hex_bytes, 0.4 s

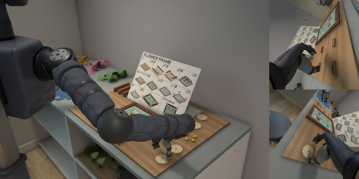R 85 692 803, -1 100 2, -53 -2 85, 67, tips 15 6 125, 23 88 126, 6 87 125, -10 40 66, -21 39 60. L -309 672 1285, 50 82 28, -84 38 39, 48, tips 15 -15 124, 23 -78 125, 6 -79 125, -10 -40 66, -21 -39 60. Base. Camera 748, -2 44 90, 100 5 0

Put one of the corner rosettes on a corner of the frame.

7FF7C18308317FB7EB4E68008008008008008008008008008008008008008008008008008008008008007DA800800800800800800800800800800800800800800800800800800
